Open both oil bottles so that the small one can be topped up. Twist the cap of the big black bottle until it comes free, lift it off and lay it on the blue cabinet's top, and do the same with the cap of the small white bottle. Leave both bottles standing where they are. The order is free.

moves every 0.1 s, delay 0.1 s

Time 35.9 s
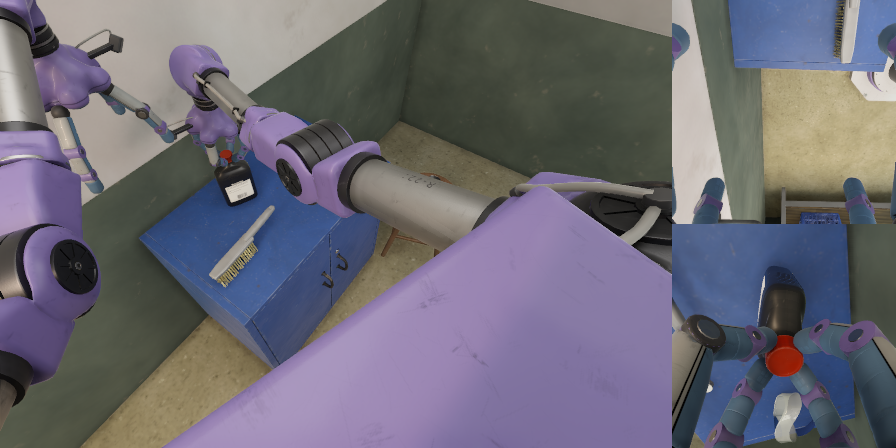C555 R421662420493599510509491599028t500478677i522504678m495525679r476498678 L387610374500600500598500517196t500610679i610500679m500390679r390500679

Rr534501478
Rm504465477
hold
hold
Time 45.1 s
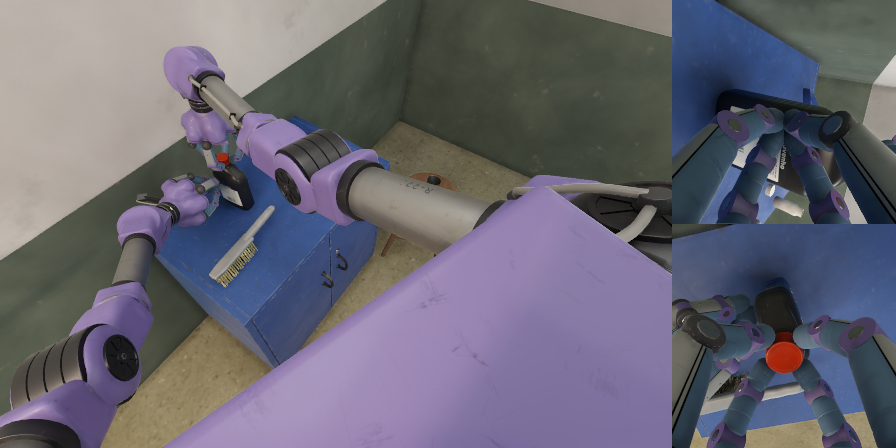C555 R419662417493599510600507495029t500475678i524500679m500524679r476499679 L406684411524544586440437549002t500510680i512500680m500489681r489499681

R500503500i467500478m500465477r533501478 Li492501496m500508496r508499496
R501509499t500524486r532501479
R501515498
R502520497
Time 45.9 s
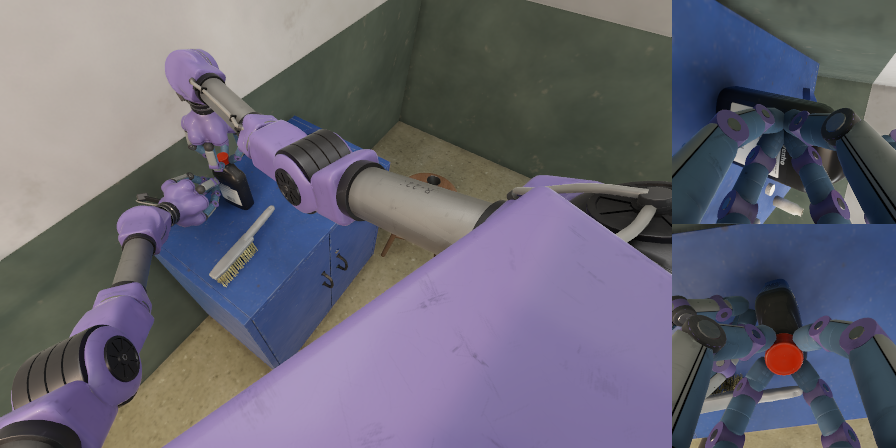C555 R418662419492599511599507511027t500476678i523502677m498523678r477496677 L406684411524544586440436549002t500511679i512500680m500489681r489500680

R504522495501472496500 Lm501507495
R505522495501472496500 Lt500496497r507500496
R505522495500473495500
R505521495500474495500 Li493501496m501507496
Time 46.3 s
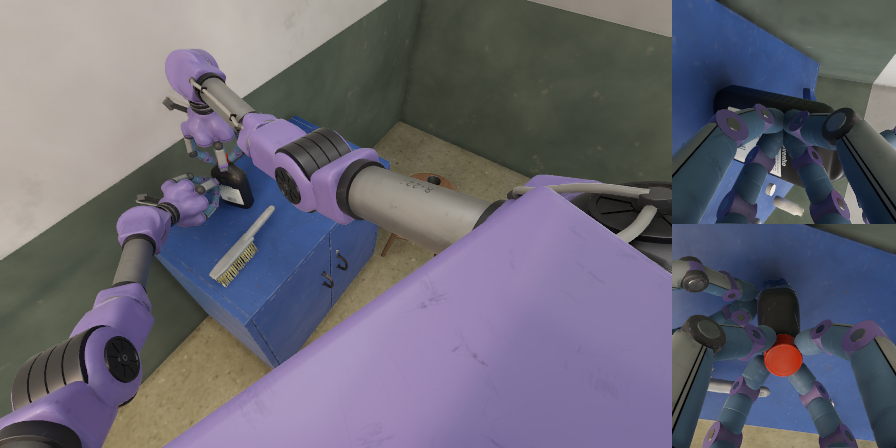C555 R418662418492599511587502549027t500477678i522505677m494523677r477494677 L406684411524544586440437549003t500511679i512500680m501489680r490499680

R504521495500481497500 Lr505500497
R504521495500490498500 Lt500496498
hold
Li494501497m501507497
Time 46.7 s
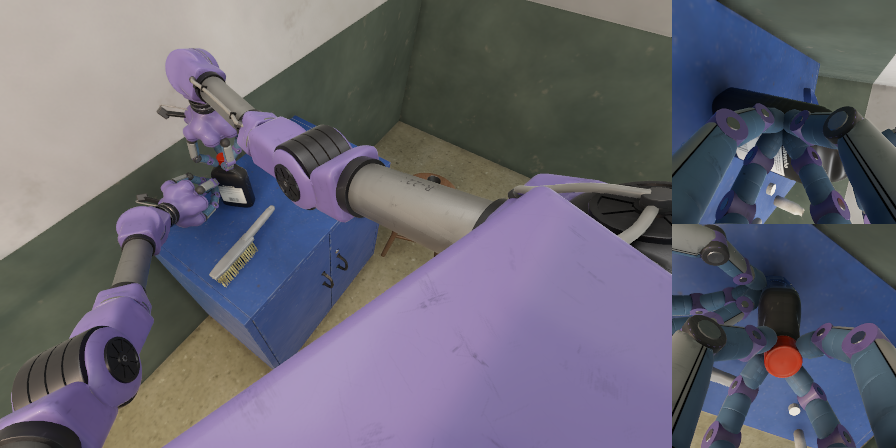C555 R419663419492599511575499566026t500477677i521508676m491523677r476492677 L406684411524544586440437549003t500511679i512500680m501488680r490499679

hold
R504521495500495498500
R504519495501481497500 Li494501496m501506496r504500497
R504517495502466496500
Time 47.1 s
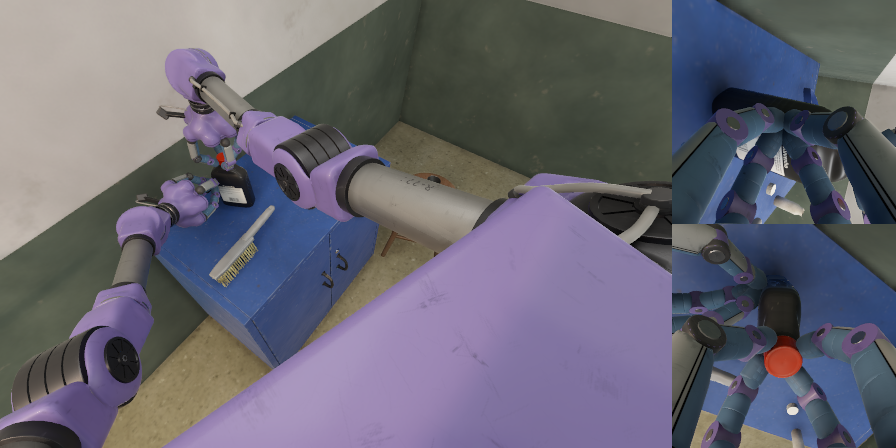C555 R419663418492599511572498569026t500478677i520508676m491523677r476492677 L406684411524544586440437549003t500511679i512501680m502488680r490499679

R503512496502456495500 Lt500497498m501506496
R502508496503454494500 Li494501497
R501504498503458495500 Lm501506497
R500501498502467496500t500520488i474484483m516467480 Lt500497498r503501499
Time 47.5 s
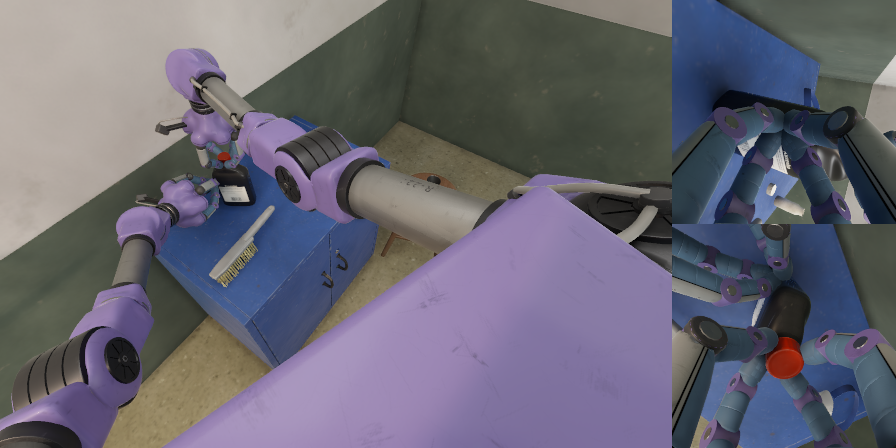C555 R419663418493599510521491597023t500479677i518515674m484522676r479488675 L406684411524544586440437549004t500511679i512501679m502488679r491498678

R499501498501481498500
R499501498t500521487i477484486m518468480r531514480 Lt500501500i498501499m501502499r498502501
L501498502
Ri478483486m519468480r532515479 Lm501502499
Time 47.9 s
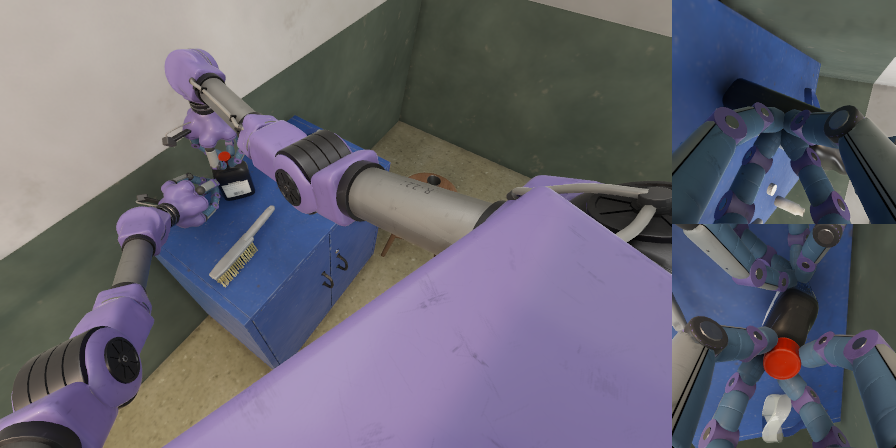C555 R420663418493599511499489599023t500478677i517514673m484521676r478487676 L406684411524544586440437549006t500512679i512501680m503487680r490498678

hold
R500499497498508501500t500519489i481483490m519472484r528515483
R499495498497522502500t500517490i484483492m520475487r526516485
R499492498496534504500t499516491i485483493m519477488r524516486 Lt500501498i499500497m500501497r496502500
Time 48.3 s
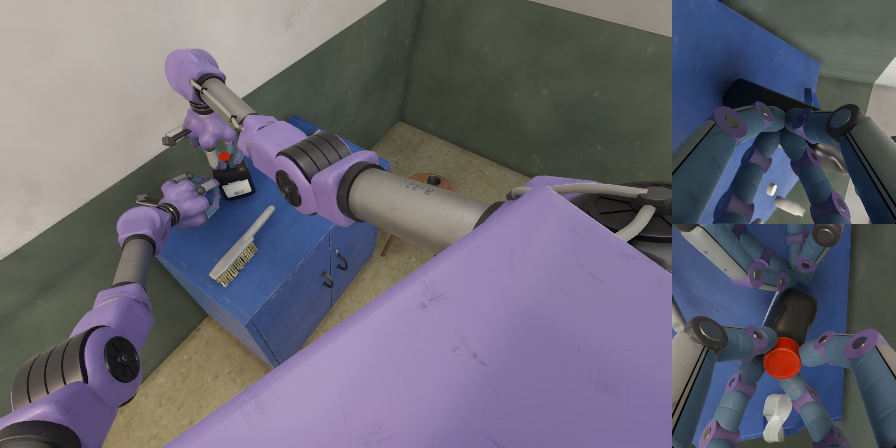C555 R420662418493599511508490599024t500477678i518513674m486521676r478488677 L406684411524544586440437549007t500513679i513502680m504487680r491498678

R499491498496542505500t499516491i484485492m516478489r523514487 Li498500496m500502496r497502499
R499491498496546505500t499515491i482488490m511479489r520512488 Lt500500498i497500497
R498492499496548505500i481491489m507480489r518510490 Lt500497498i493500496m500507496r502501499
R498494499496549505500i480494489m504480489r517508491 Lt500499499i497499499m500503499r498500501
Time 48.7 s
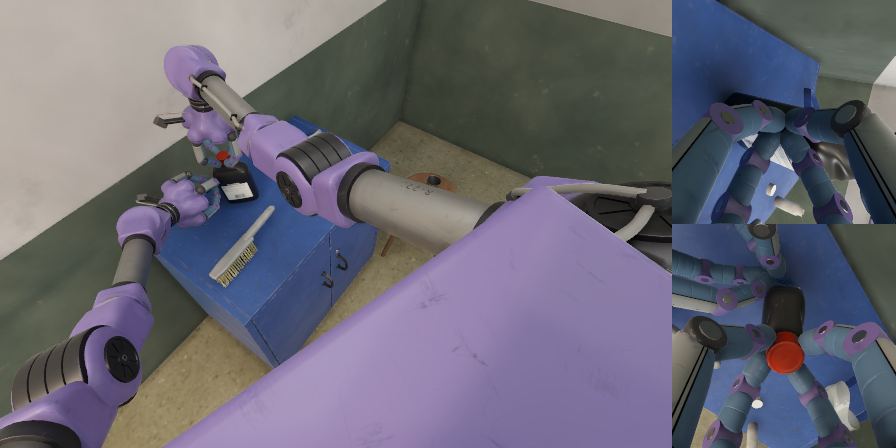C555 R420660417493599510565496576028t500476679i525506679m496523678r479493677 L406684411524544586440437549007t500514677i513502677m504487677r490499675

R499495500496549505500t500515491i479497488m501480489r516505491
R499496500497547505500i479498488m499479489r516504491 Lm500502499r498500501
R500498501498540505500t500514492i479499489m499479489r516503491 Lt500499500
R500501500498530503500
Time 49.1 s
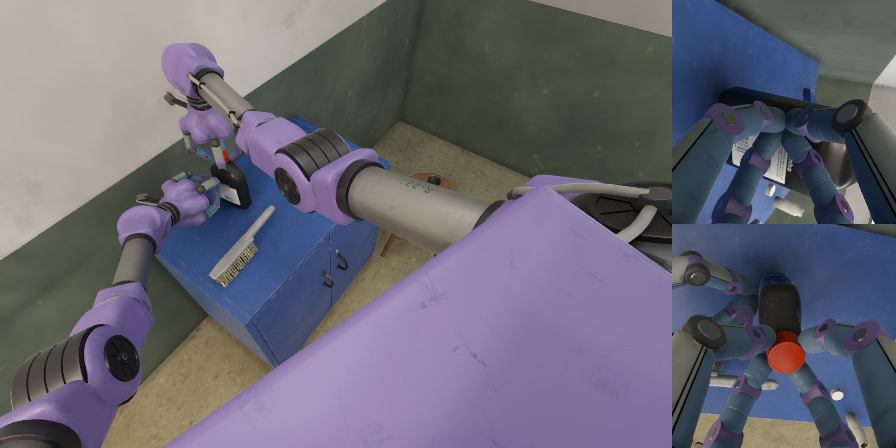C555 R419660417494599510597504524028t500476678i525507678m495523679r479493677 L406684411524544586440437549007t500514677i512502678m503488678r489499676

R500504500499517502500i479498488m500480489r515503491
R500505500500507501500
Lr501500500
R500501500i482497490r516504491 Lr502500500
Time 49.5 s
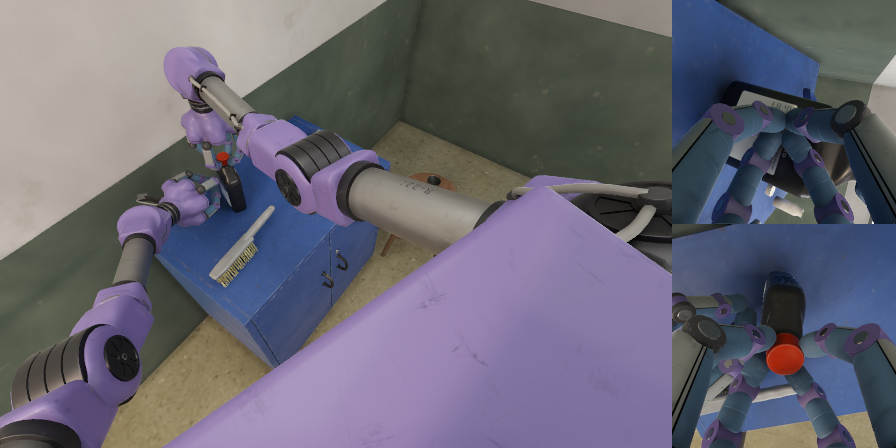C555 R419662417493599510600507494027t500476678i522510676m491522678r479490676 L406684411524544586440437549007t500514677i512502678m503488678r489499676

Lm501503499
Rt501511494i486497493m503485493r512504494 Lr502500500
Rt501510495i489497495m503488495r510504496
Rt501510495 Lr502500500
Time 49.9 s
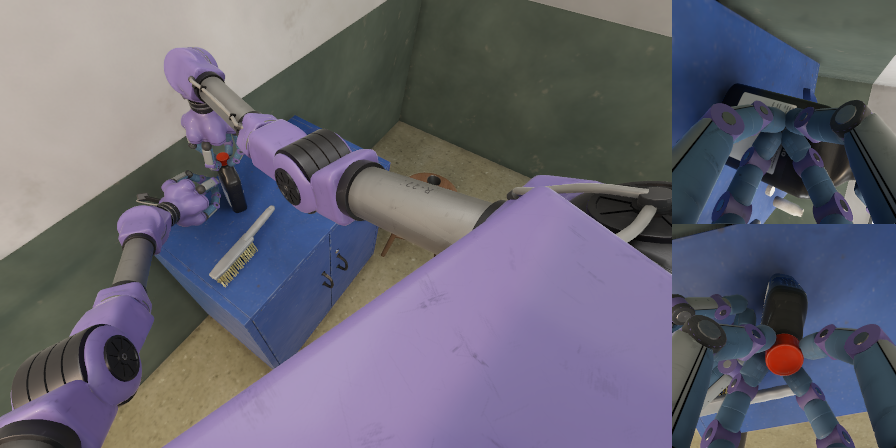C555 R419662417493599510600507494027t500476678i522510676m490522678r478490676 L406684411524544586440437549007t500514677i512502678m504488678r490499677

Rt501510495m502488494r510503495
Rt501510495
Rt501510495 Lr502499499
Rt501510495m502488495
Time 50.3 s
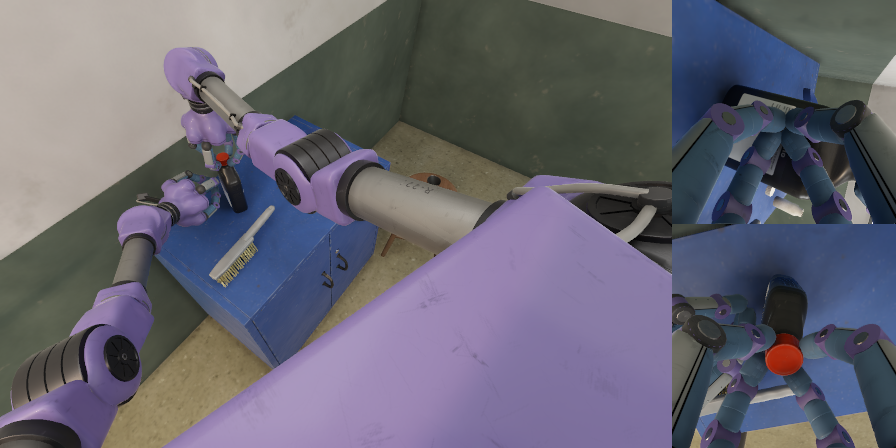C555 R419662417493599510600507494027t500476678i522510677m490522677r478489677 L406684411524544586440437549007t500514677i512502678m504488678r490499678

Rt501510495
Rt501511495
R500500500500493499500t501511495
R500500500501480498500t502511495
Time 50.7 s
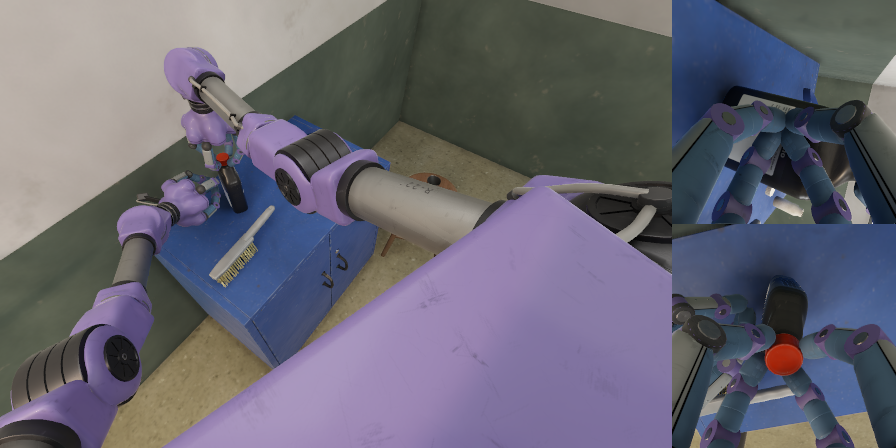C555 R419662417493599510600507494027t500476679i522510676m490522678r478489677 L406684411524544586440437549007t500514677i512502678m504488678r490499677

R500500500502469497500t502511494
R500501500503465497500t502512493i487498493m502486493r512503494
R500501501502471498500t502513492i485498492m503484492r514504493
R500501501501485499500t502514492i484498491m503482491r516504492 Li497498498
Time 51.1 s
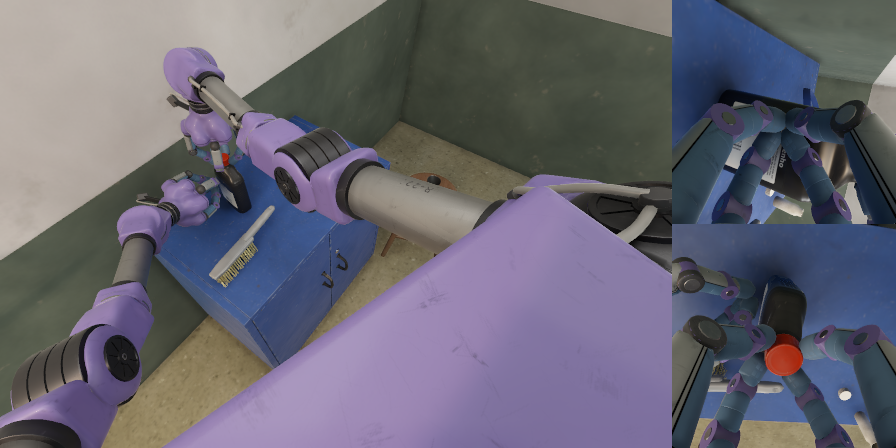C555 R419662417494599510594503533026t500476678i522511676m489522678r478489677 L406684411524544586440437549007t500514677i512502678m504488678r490499677

Rt502514493
Rt502512494i487496494m504485494r513504494
Rt502510495i491495496m505489495r510505496 Li497498499
Rt502510495
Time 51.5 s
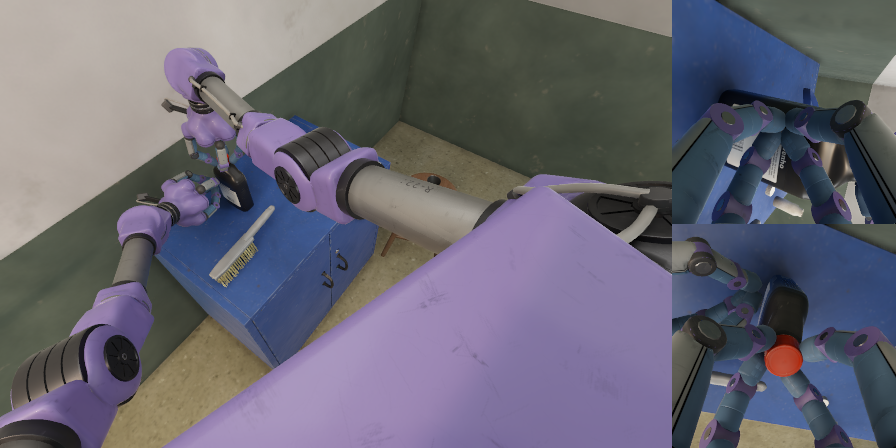C555 R419662417493599510589502545026t500476678i520512676m488521677r478488676 L406684411524544586440437549007t500514677i512502678m504488678r490499677

Rt501509496i492497496m504490496r509504496
R500500500t501504498i496499498m501496498r504501498
R500499500t500499500i500501500m499501500r499500500
Rt500497500i502501500m499503500r497500500
